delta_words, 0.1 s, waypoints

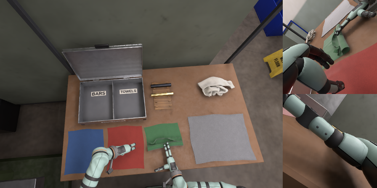R 149 1069 -14, -27 87 42, -4 -45 89, 81, tips 103 4 28, 23 121 80, 4 132 82. L -65 970 24, 18 98 7, -90 19 -39, 39, tips 13 -13 104, 18 -65 105, 3 -66 105. Base. Camera 1891, 0 94 35, 100 0 0

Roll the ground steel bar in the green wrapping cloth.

R down 4 away 1 tipaway 0t499499500i500500500m500500501 L right 0 close 1t500500500i500501500m500501500 B499500500
